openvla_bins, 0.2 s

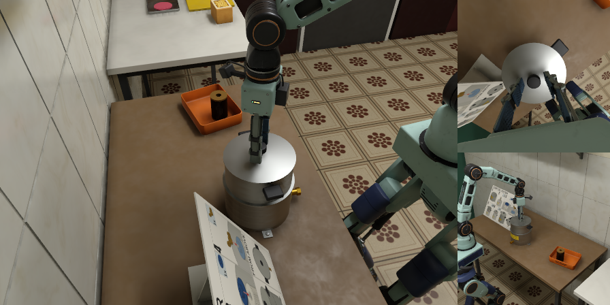R 69 -16 794, 3 72 70, 30 -67 68, 53. Camera 761, -3 -72 -70

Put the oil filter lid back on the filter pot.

127 118 118 128 128 128 97
